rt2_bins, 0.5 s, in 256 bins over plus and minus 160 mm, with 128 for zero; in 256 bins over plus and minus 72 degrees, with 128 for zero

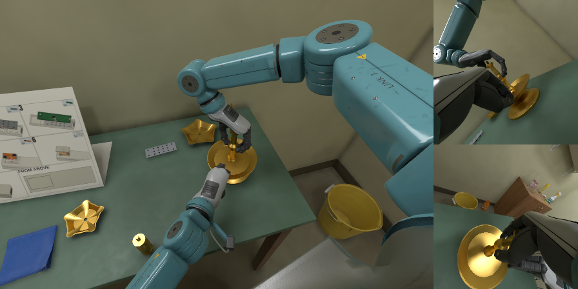R 468 -266 120, 0 0 -100, -81 -58 0, 24, tips 15 24 124, 21 64 125, 4 62 125. L 412 -204 62, 45 -49 -74, -51 54 -67, 0, tips 14 -42 123, 21 -51 125, 4 -51 125. Base. Head -28 49. Camera 140 -36 572, 58 -31 -75, -46 -89 0

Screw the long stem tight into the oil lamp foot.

0 126 129 127 128 128 41 235 130 139 124 128 120 125 128 123 126 128 128 128 128 128 128 255 128 128 128 128 128 128 128 128 128 128 128 128 128 128
